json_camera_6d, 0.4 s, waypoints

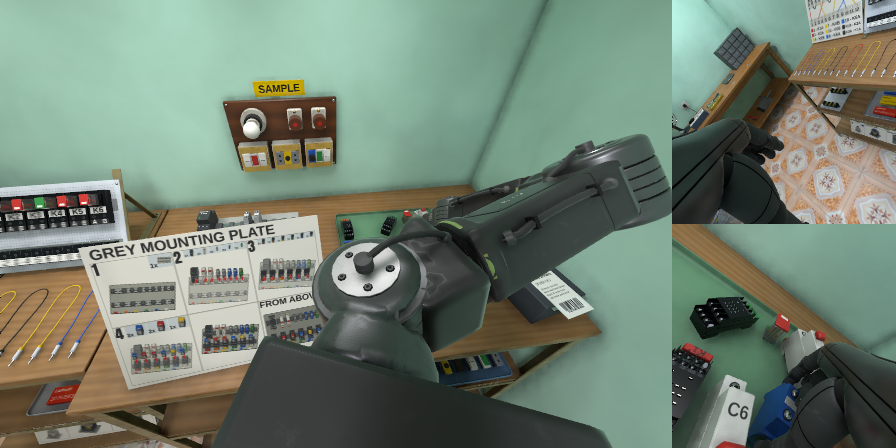R 265 43 785, 0 73 68, 15 -68 72, 36, tips 12 6 104, 12 73 105, 5 36 63, -8 34 55, -18 33 50. L -507 324 10, 0 73 68, 97 18 -19, 81, tips 13 10 103, 18 -89 104, 3 -90 105, -11 -90 102, -24 -88 86. Base. Head -75 43. Camera 1406, 0 -73 -68
{"right": {"position": [0.265, 0.043, 0.785], "rotation": [-0.989, -0.101, 0.111, 0.150, -0.676, 0.722], "gripper": 0.036, "thumb": [0.012, 0.006, 0.104], "index": [0.012, 0.073, 0.105], "middle": [0.005, 0.036, 0.063], "ring": [-0.008, 0.034, 0.055], "little": [-0.018, 0.033, 0.050]}, "left": {"position": [-0.507, 0.324, 0.010], "rotation": [0.259, -0.659, 0.706, 0.966, 0.176, -0.190], "gripper": 0.081, "thumb": [0.013, 0.010, 0.103], "index": [0.018, -0.089, 0.104], "middle": [0.003, -0.090, 0.105], "ring": [-0.011, -0.090, 0.102], "little": [-0.024, -0.088, 0.086]}, "base": [0.000, 0.000, 0.000], "head": [-1.309, 0.751]}

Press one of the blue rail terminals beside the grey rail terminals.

{"right": {"position": [0.265, 0.043, 0.785], "rotation": [-0.989, -0.101, 0.111, 0.150, -0.676, 0.722], "gripper": 0.017, "thumb": [0.013, 0.017, 0.104], "index": [0.013, 0.060, 0.105], "middle": [0.005, 0.036, 0.062], "ring": [-0.008, 0.034, 0.055], "little": [-0.018, 0.033, 0.050]}, "left": {"position": [-0.507, 0.324, 0.010], "rotation": [0.259, -0.659, 0.706, 0.966, 0.176, -0.190], "gripper": 0.081, "thumb": [0.013, 0.010, 0.103], "index": [0.018, -0.089, 0.104], "middle": [0.003, -0.090, 0.105], "ring": [-0.011, -0.090, 0.102], "little": [-0.024, -0.088, 0.086]}, "base": [0.000, 0.000, 0.000], "head": [-1.309, 0.751]}
